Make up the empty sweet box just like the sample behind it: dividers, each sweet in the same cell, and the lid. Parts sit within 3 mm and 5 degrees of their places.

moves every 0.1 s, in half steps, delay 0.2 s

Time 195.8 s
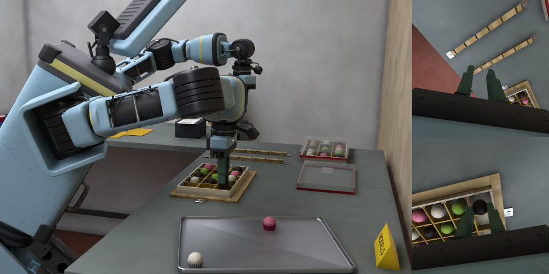C512 R514605580500600501473501404026e499534505 L533575691500600500547500412025e460526717

R500508500500500500504
R500504500
hold
hold
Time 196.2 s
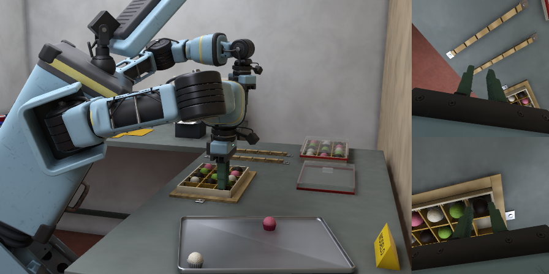C512 R514608580500600501473500404030e500536506 L533575691500600500547500412025e460526717

R500490500
R502480497
R507468483e488480486
R514464466500500500505
R524468441
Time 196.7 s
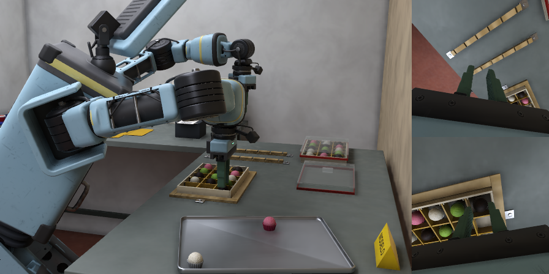C512 R514606580500600501473501404030e499535505 L533575691500600500547500412025e460526717

R532476423
R538482412
R539488410
R539492410e465508449
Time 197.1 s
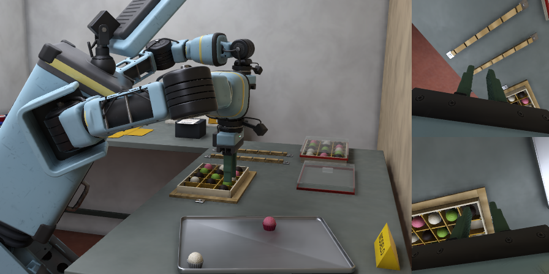C512 R520598566500600501473501404035e492534492 L533575691500600500547500412025e460526717

R539496410
R539500410
R537504409
R538508412
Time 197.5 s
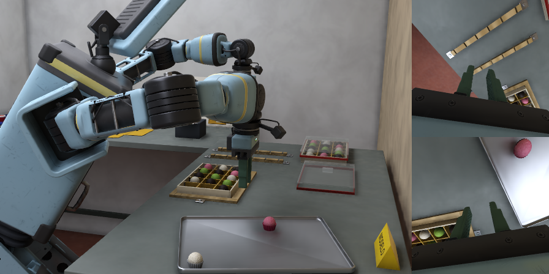C512 R528597549500600501473501404035e486536483 L533575691500600500547500412025e460526717

R536512418
R528518432
R521520449e488508486
R512520472
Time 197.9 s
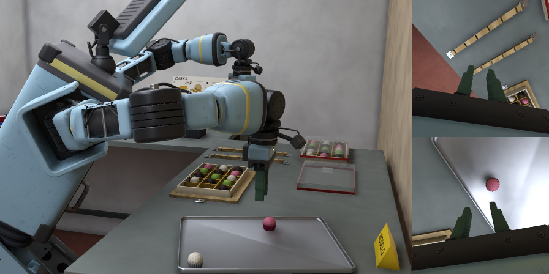C512 R536598529500600501473501404035e480541475 L533575691500600500547500412025e460526717

R506518487
R502512497
hold
hold
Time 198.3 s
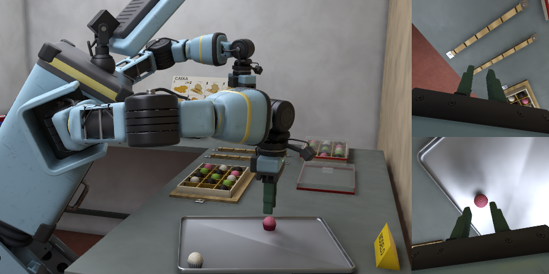C512 R539603522500600500473500404035e479542473 L533575691500600500547500412025e460526717

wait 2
R500508500
R500516500
R500524500
R498526499
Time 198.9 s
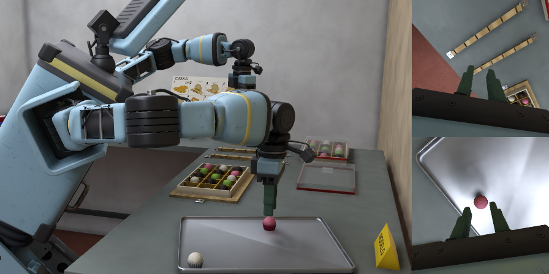C512 R539604522500600500473500404035e479543473 L533575691500600500547500412025e460526717

R498520499
R500512500
hold
hold
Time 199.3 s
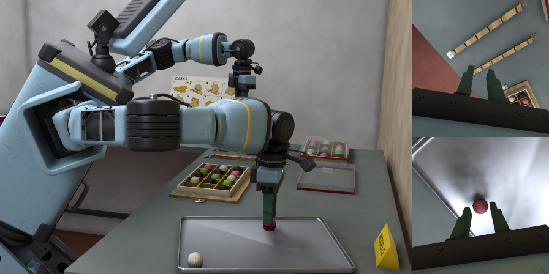C512 R539609522500600500473500404035e479544473 L533575691500600500547500412025e460526717

R500500500500500500497
R500500500500500500496
hold
R500500500500500500497
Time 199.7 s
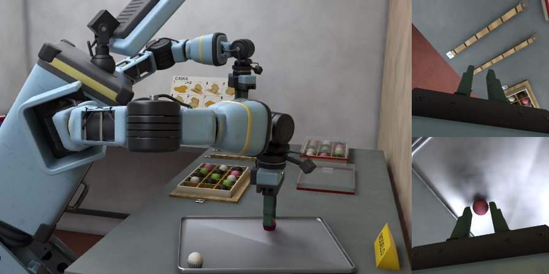C512 R539609522500600500473500404032e479545473 L533575691500600500547500412025e460526717

hold
R500500500500500500497
hold
hold
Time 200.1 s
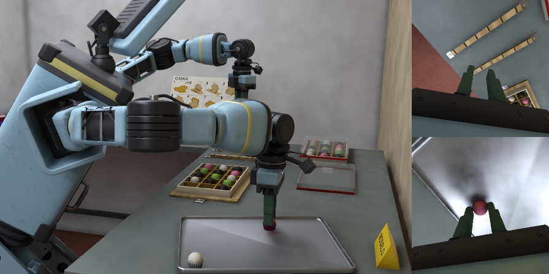C512 R539609522500600500473500404028e479545473 L533575691500600500547500412025e460526717

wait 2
R500490500
R499476502500498500500
R497462505500492500500
R494456513500486500500
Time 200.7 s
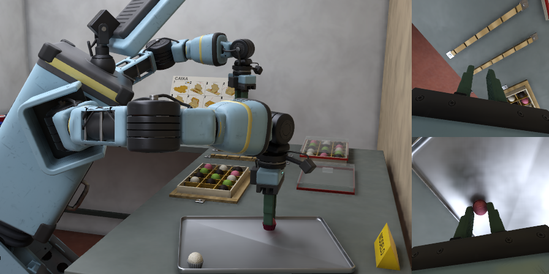C512 R539609522500600500473500404026e479545473 L533575691500600500547500412025e460526717

R485460528500476500500
R475472543500468500500e505478511
R470478550500464500500e506480512
R469484551500462500500
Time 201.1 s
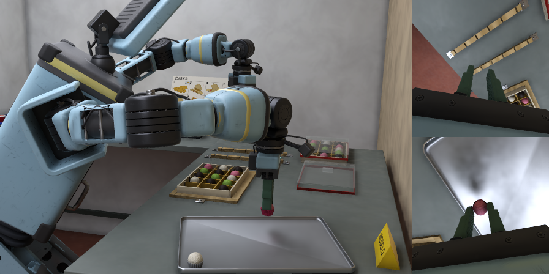C512 R537600525500600500484500401026e479542474 L533575691500600500547500412025e460526717

R470488553500462500500
R470492553500464500500
R469492554500464500500
R468492553500462500500
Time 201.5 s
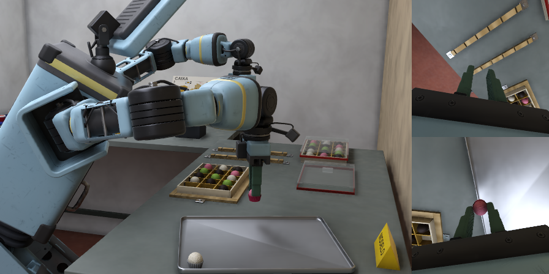C512 R531596536501600500512500401026e481539477 L533575691500600500547500412025e460526717

R468494553500462500500
R469494554502464501500e519488525
R469496554502464501500e519486528
R469496551500464500500e520486531
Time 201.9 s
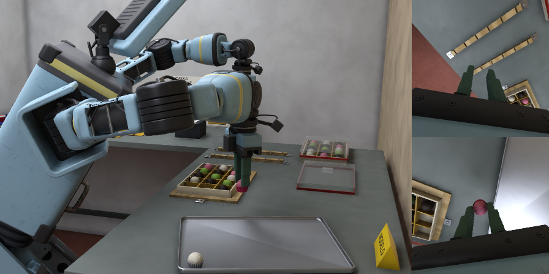C512 R524595547501600500539499408026e484537481 L533575691500600500547500412025e460526717

R468498553500462500500
R469498554500462500500
R469502554500464500500
R469502554502464501500
